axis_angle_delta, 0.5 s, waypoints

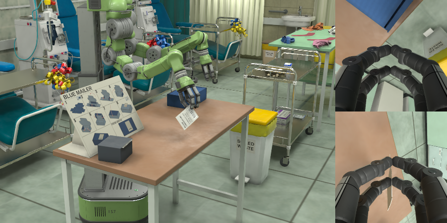R 463 -552 148, 35 -39 -85, 57 -63 52, 0, tips 18 -4 146, 18 9 146, -18 7 147, -18 -6 147. L 604 61 134, 25 -10 -96, -10 99 -13, 0, tips 19 6 147, 18 -7 147, -18 -7 146, -18 6 146. Base. Camera 331 -2543 794, 0 95 -32, 100 0 0

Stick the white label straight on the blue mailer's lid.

right position: 7.7 10.4 -0.1; rotation: 0.01 -0.02 1.00 17.3; thumb: 0.0 0.2 -0.1; index: 0.0 -0.4 -0.2; middle: 0.0 -0.6 -0.3; ring: 0.0 0.5 -0.3
left position: 0.0 0.0 0.0; rotation: -0.97 -0.23 -0.03 0.2; gripper: 0.1; thumb: 0.0 -0.4 -0.2; index: 0.0 0.5 -0.2; middle: 0.0 0.5 -0.2; ring: 0.0 -0.5 -0.2
base: 0.0 0.0 0.0
